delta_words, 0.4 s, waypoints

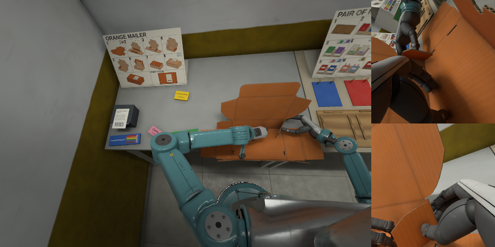R 343 786 285, -92 39 5, 6 2 100, 19, tips 15 34 123, 21 70 125, 4 67 124. L 209 811 257, -2 97 26, -98 4 -21, 42, tips 12 -19 123, 20 -74 125, 4 -79 125. Base. Camera 1648, -14 91 38, 99 15 0

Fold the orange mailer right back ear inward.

R right 34 up 3 away 3 tipnear 5 tipleft 1 open 7t500496501i500504500m500505500 L left 3 down 13 near 1 tipnear 1 open 6t503504501i501495501m500500500 B500500500
